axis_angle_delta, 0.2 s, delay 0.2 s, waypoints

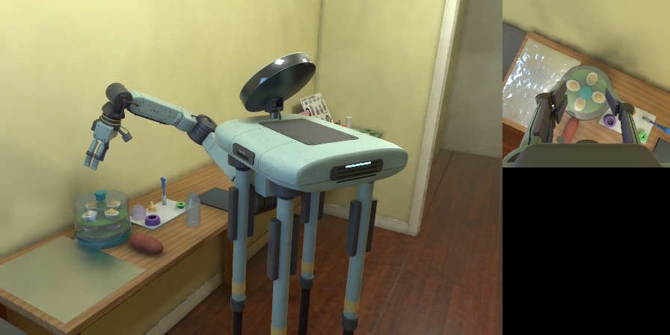R 512 489 295, 24 33 -91, 82 -57 1, 66. Base. Camera -940 686 755, 83 -46 -33, -48 -88 3

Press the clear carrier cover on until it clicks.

done
